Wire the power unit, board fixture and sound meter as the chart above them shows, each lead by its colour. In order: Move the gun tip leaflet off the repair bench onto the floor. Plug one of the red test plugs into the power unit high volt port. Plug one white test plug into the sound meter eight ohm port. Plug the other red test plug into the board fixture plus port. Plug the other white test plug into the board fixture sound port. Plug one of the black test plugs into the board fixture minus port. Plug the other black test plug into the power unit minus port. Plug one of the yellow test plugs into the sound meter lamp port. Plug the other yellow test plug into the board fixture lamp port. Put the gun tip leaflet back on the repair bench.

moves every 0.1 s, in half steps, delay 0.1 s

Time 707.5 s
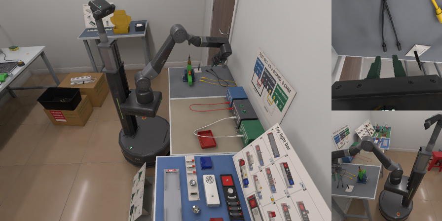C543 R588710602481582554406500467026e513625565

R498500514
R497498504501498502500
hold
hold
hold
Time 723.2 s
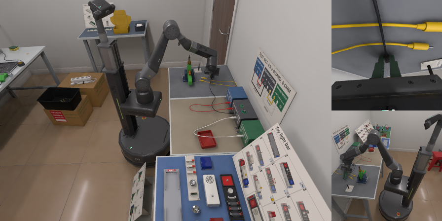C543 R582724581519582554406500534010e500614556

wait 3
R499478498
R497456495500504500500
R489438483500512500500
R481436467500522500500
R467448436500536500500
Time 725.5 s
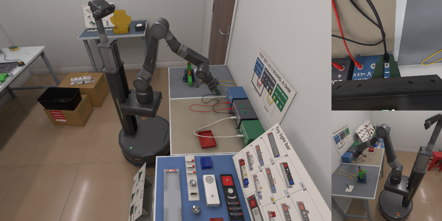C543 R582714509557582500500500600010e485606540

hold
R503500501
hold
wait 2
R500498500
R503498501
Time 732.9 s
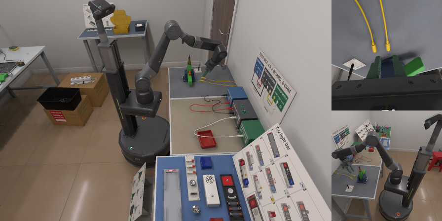C543 R563711568461590521453500412026e503616559

R488528499500498500500
R487538500
R486540503
R487538502
R492532502500498500500
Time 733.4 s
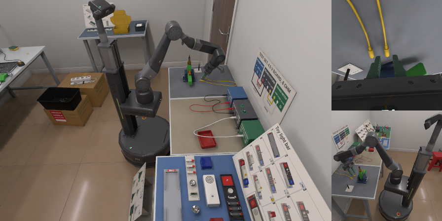C543 R561719568460589520454500411026e504617560

R496522500
R496514500
hold
hold
R499500498500500500474
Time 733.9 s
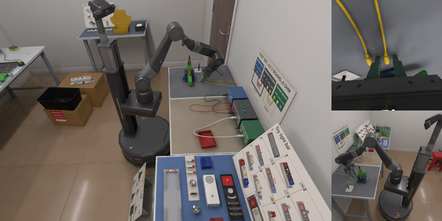C543 R559724568460589520455500411026e506619560

hold
hold
R498498501
hold
hold
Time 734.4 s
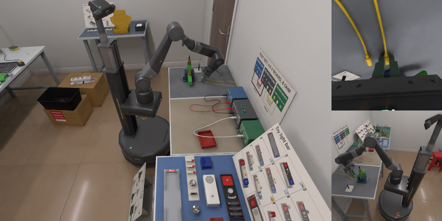C543 R559725568460589520455500411010e506619560

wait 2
R499478498500502500500
R498454496500504500500
R495432496500510500500
R495418491500518500500
R492406475502530499500
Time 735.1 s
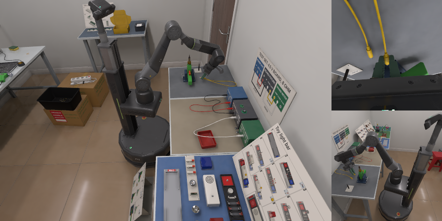C543 R559716568461589521451499413010e502616559

R484400456502540499500
R480402438500544500500
R478410426500548500500
R481426411501554502500
R486444397501556502500
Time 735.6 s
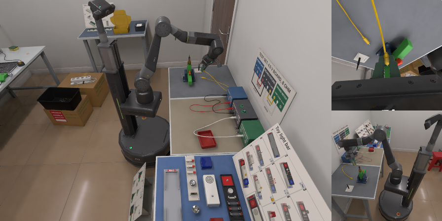C543 R555689553474590536420501440010e483605548

R493466389500558500500
R500480386500560500500
R505494383498560501500
R508504379498558501500
R510512378500558500500
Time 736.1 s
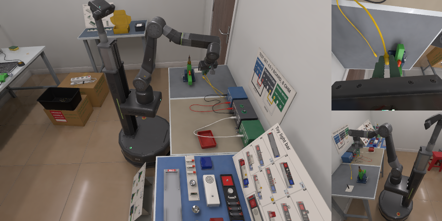C543 R556682522496589545400500492010e479604536

R511516377499560498500
R514518378497560499500
R514520378498558501500
R518522376498558501500
R519524375499560498500
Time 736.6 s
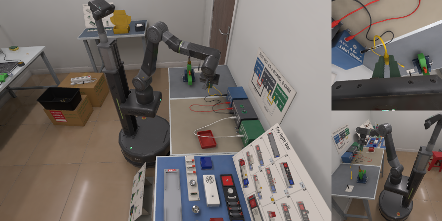C543 R559687492518589542409499541010e481607526

R520526377499560498500
R523528378498558501500
R528532380498558501500
R532536383497558499500
R532538383497558499500
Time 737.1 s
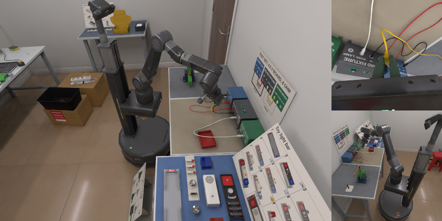C543 R567695454538589524449499586010e488616508

R529540386497558499500
R528546400497554499500
R525548417497546499500
R526548451497532499500
R530546480499518498500
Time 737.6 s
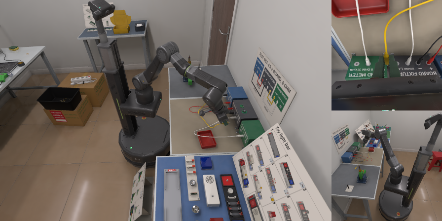C543 R574706429544589505491499600010e495626498

R538536496500510500500
R543528500
R539516502
R529508503
R513502503
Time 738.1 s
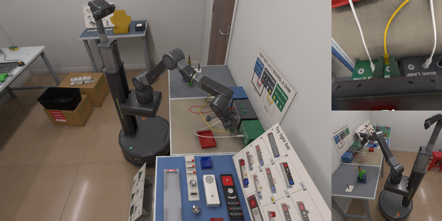C543 R584716426544590501501499600010e503635495

hold
hold
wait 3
R498498505
hold
R499496503
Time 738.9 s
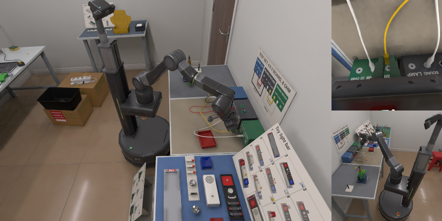C543 R585716426545589501500499600010e503635495

hold
hold
R501498502
R506498504
R509496504497500499500
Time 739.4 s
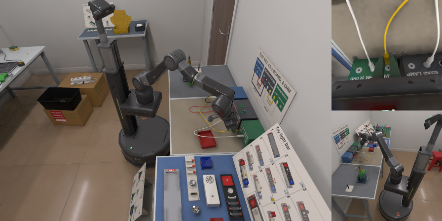C543 R586716426545589501500499600010e504635495

R508498503
R510498502
R510498502
R510498502
R510496502
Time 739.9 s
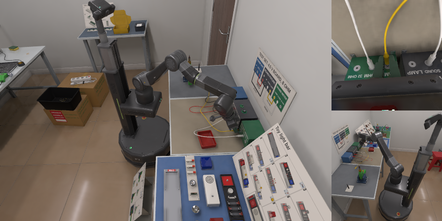C543 R589716426545589500500500600010e505636495

R510496502
R512496501
R514496502
R514498502
R516498501
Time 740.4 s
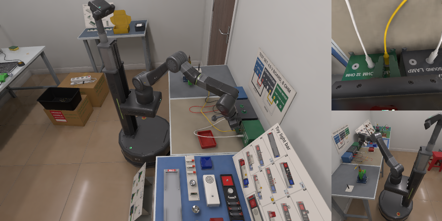C543 R591716426544590500500500600010e507638495

R518498500
R518498500
R512498501499502498500
hold
hold
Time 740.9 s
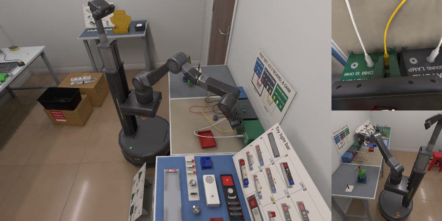C543 R592716426543590500500500600010e508640495

R503498501
R496498500
R494498501
hold
hold
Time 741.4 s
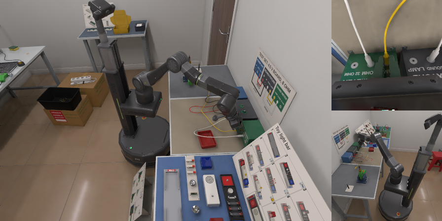C543 R592716426545589500501500600010e507638495

R499496503500500500516
hold
hold
hold
hold
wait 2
